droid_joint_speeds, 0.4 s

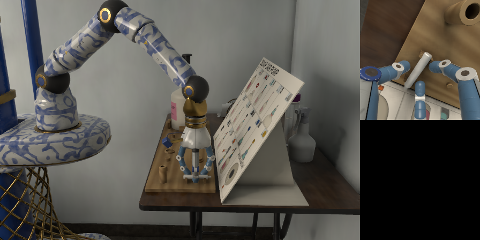R joints 22 48 -5 85 5 48 -118, 546 -225 37, 0 1 -100, 1 100 1, 35, tips 0 -26 146, 21 13 146, -21 13 146. Torso joints 469. Base. Camera 545 -1135 476, -4 96 -29, 100 4 -1

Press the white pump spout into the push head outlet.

[0.00, 0.00, 0.00, 0.00, 0.00, 0.00, 0.00, 0.75, 0.000, 0.006, 0.000, -0.005, -0.002, 0.000, 0.005, -0.003, 0.000, 0.000, 0.000, 0.000, 0.000]
